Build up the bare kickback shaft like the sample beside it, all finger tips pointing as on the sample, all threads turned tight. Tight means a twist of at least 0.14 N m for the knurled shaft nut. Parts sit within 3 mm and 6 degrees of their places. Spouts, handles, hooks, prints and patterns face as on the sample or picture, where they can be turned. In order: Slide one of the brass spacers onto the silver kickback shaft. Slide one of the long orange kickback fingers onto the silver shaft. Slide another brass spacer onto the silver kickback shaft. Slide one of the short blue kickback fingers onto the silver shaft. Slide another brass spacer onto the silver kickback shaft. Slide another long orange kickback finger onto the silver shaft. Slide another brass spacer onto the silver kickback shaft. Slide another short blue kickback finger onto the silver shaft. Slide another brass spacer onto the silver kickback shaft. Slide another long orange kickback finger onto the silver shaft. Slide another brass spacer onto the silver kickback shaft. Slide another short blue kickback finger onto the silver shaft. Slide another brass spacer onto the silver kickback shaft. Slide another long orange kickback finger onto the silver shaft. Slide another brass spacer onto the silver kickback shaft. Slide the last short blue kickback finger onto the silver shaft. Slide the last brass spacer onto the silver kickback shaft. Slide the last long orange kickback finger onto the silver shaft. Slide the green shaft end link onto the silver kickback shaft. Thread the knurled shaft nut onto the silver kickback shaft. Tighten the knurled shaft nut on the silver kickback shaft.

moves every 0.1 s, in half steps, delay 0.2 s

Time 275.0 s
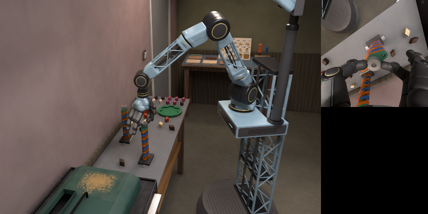C525 R472689598501600500419500441030t500471658i530595676m500524660r470594676e566553598

R501500502500600500500
R501500502500600500500e506520453
R501500502500600500500
R501500502500598500500
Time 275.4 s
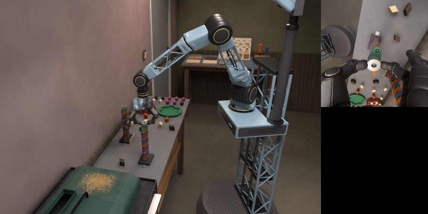C525 R472689598500600500400500508030t500471658i530595676m500524660r470594676e567556590

R501500502500598500500e506524451
R501502502500600500500
R502502501500600500500
R502500501500600500500e505532449
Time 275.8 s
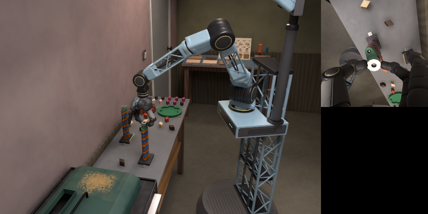C525 R472689599500600500430500571030t500471658i530595676m500524660r470594676e569560580

R502500501500600500500
R502502499500598500500
R502500501499598498500e503542448
R502500499499600498500
